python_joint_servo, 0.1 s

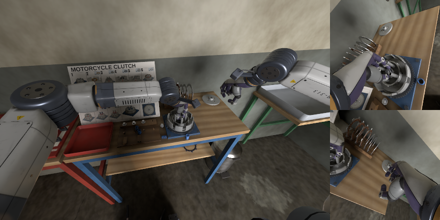R joints 121 80 -106 116 -101 71 -142, 510 -371 993, 0 0 -100, 100 0 0, 15, tips 17 26 106, 18 68 108, 6 43 74, -9 40 66, -21 39 59. L joints 97 4 -97 87 71 -57 49, 535 -166 903, 0 0 -100, -73 68 0, 3, tips 8 -33 126, 27 -58 127, 7 -44 70, -10 -41 61, -22 -41 56. Torso joints 587. Base. Camera 133 -15 1307, 75 -13 -65, -18 -98 0
right.servo_j([2.114, 1.392, -1.849, 2.018, -1.759, 1.237, -2.482])
right.gripper.move(0.015)
right.move_thumb(0.017, 0.026, 0.106)
right.move_index(0.018, 0.068, 0.108)
right.move_middle(0.006, 0.043, 0.074)
right.move_ring(-0.009, 0.040, 0.066)
right.move_little(-0.021, 0.039, 0.059)
left.servo_j([1.699, 0.071, -1.690, 1.524, 1.236, -0.995, 0.848])
left.gripper.move(0.003)
left.move_thumb(0.008, -0.033, 0.126)
left.move_index(0.027, -0.058, 0.127)
left.move_middle(0.007, -0.044, 0.070)
left.move_ring(-0.010, -0.041, 0.061)
left.move_little(-0.022, -0.041, 0.056)
torso.move(0.587)
base.move(0.000, 0.000, 0.000)

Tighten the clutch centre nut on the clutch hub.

right.servo_j([2.114, 1.393, -1.849, 2.019, -1.759, 1.237, -2.484])
right.move_thumb(0.017, 0.025, 0.107)
right.move_ring(-0.010, 0.040, 0.065)
left.servo_j([1.699, 0.070, -1.691, 1.526, 1.235, -0.992, 0.844])
left.move_thumb(0.001, -0.032, 0.125)
left.move_index(0.029, -0.059, 0.126)
left.move_middle(0.007, -0.045, 0.069)
left.move_ring(-0.010, -0.042, 0.061)
left.move_little(-0.021, -0.041, 0.055)
